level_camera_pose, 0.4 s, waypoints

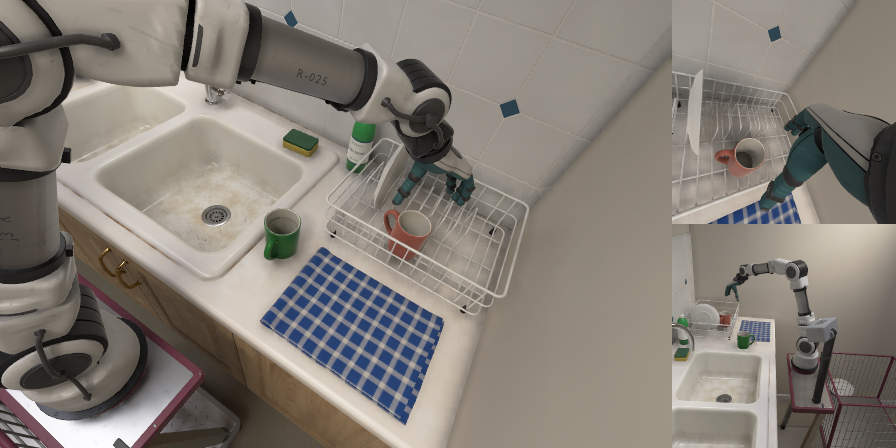R 226 401 423, 0 100 1, 95 -1 31, 96, tips 15 -12 123, 21 106 124, 4 107 125, -12 107 122. Camera 823, 11 76 64, 99 -14 0
R557600356500600501595499531096t500500500i500500500m500500500r500500500

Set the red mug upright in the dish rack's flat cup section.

R556597354500600501595500531096m500501500
